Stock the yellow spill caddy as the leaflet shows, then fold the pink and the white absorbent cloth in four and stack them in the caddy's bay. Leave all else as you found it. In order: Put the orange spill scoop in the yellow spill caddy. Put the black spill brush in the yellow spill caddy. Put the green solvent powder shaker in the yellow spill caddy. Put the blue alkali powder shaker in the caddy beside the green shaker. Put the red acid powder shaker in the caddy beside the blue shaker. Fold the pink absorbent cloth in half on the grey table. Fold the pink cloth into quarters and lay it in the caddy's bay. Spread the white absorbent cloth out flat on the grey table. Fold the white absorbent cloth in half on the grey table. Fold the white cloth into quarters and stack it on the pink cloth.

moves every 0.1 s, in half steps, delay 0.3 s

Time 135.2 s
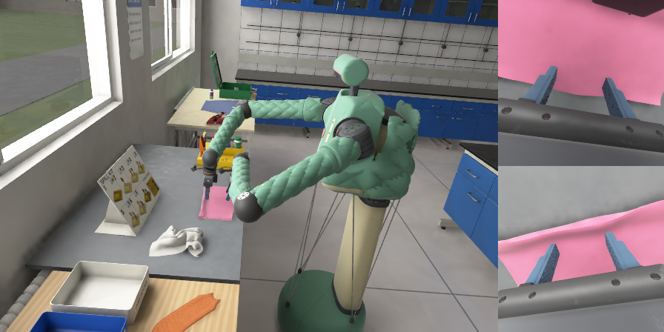C525 R462738661495600500496500600071e508645774 L489738662473596499497500600069e518674538

R503516500 L503516500
hold
hold
hold
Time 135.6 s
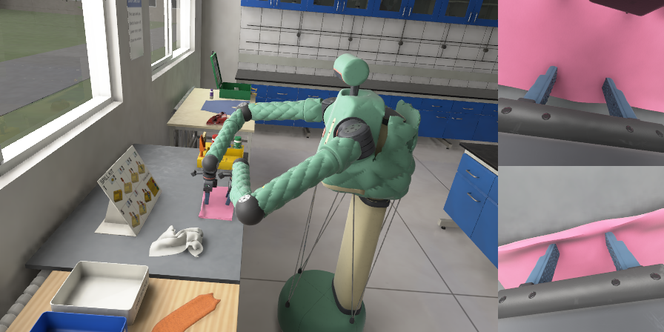C525 R462743661495600500496500600071e508648773 L489743662473596499497500600069e519677539

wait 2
R501502501500502500490 L501506499500500500490
R501502501500502500490 L501506499500500500490
R501502501500500500490 L501506499499500499490
R501502501500500500490 L503506500499500499490
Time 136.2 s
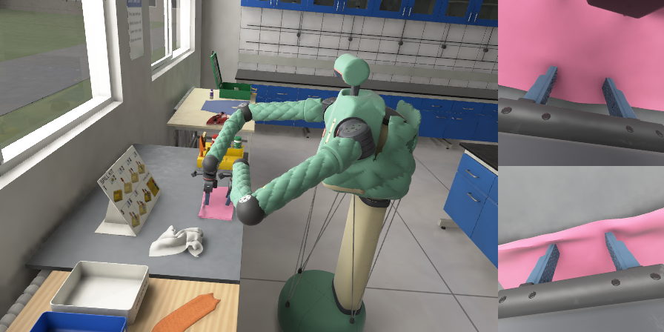C525 R462743661494600499497500600062e508648773 L489743662472596499497500600069e519677539

R501502501500500500490 L503506500500500500490
R501502501500500500490 L503506500500500500490
R501502501500500500490 L501506499500500500490
R501502501500500500490 L501506499500500500490
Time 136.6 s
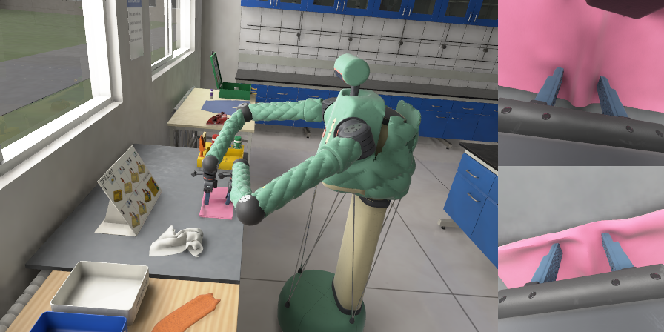C525 R462743661495600499496500600057e508648773 L489743662472596499497500600050e519677539

R501502501500500500490 L501506499499500499490
R501502501500500500490 L503506500499500499490
R501502501500500500490 L503506500500500500490
R501502501500500500490 L503506500500500500490
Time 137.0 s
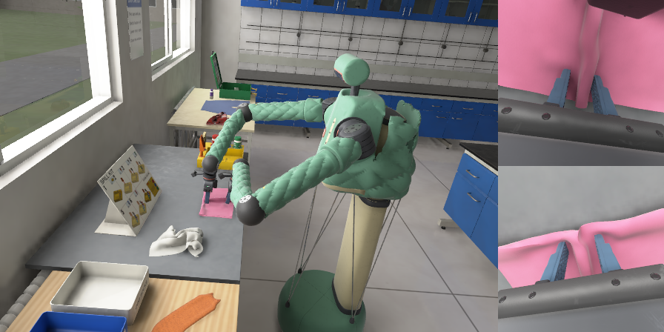C525 R462743661495600500496500600031e508648773 L489743662473596499497500600023e519677538

R501502501500500500490 L503506500500500500490
R501502501500502500490 L503506500499500499493
R501502501500502500490 L503506500499500499493
R500502500500500500493 L503506500500500500494
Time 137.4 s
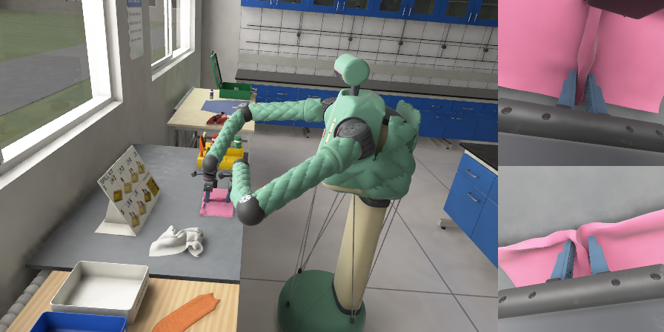C525 R462743661495600500496500600013e508648773 L489743662472596499497500600012e519677539

R499502501500500500495 L503506500500500500494
L503506500501500499494
R500502503
hold
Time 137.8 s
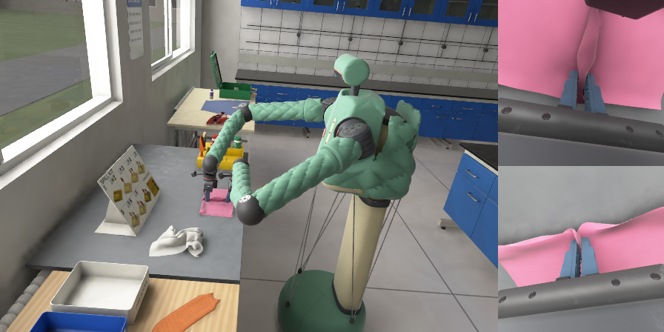C525 R462743661495600500496500600004e508648773 L489743662472596499497500600012e519677539

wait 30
R500498503 L503502500
R500476503 L503480500
R499452501 L503456500e489478500
R500436500e493466499 L503440500
